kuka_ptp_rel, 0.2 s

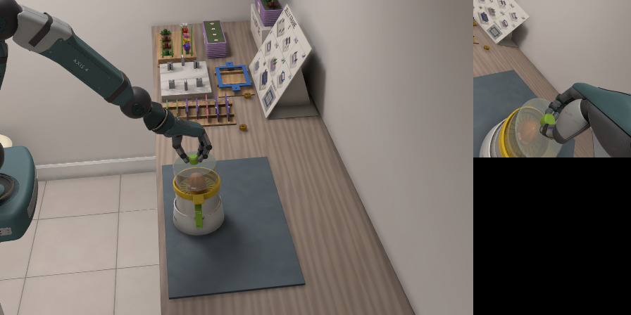R joints -5 13 127 -3 0, 561 62 225, 10 1 -99, 99 9 10, 18, tips 15 29 124, 21 62 125, 3 61 125. Torso joints 722. Base. Camera 425 -1232 1126, 16 80 -57, 98 -20 -1

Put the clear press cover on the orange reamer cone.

PTP_REL {A1 -0.02, A2 0.73, A3 0.12, A4 -0.87, A5 0.01}
GRIP(3.1)
